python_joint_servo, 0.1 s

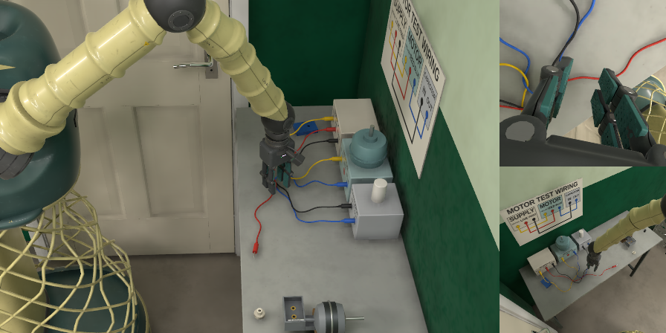R joints 132 3 14 107 -27 -28 97, 714 -119 92, 1 0 -100, -91 -41 -1, 36. Torso joints 695. Camera 457 -1335 1323, 11 72 -69, 99 -15 0
arm.servo_j([2.310, 0.055, 0.249, 1.868, -0.474, -0.496, 1.700])
arm.gripper.move(0.036)
torso.move(0.695)

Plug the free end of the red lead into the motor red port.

arm.servo_j([2.351, 0.086, 0.163, 1.956, -0.422, -0.440, 1.790])
